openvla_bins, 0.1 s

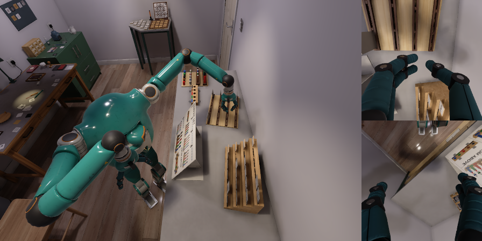R -190 219 727, 9 65 75, 68 -59 43, 126, tips 0 -75 146, 12 74 147, -12 74 147. L 331 -76 1186, 24 66 72, 95 1 -32, 14, tips 0 16 145, 12 -15 147, -12 -15 147. Base. Camera 1041, -8 -65 -76

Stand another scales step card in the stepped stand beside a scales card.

128 128 128 128 128 128 255 128 128 128 128 128 128 128 128 128 127 116 142 128 129 129 28 128 128 128 128 128 128 128 128 128 128 128 128
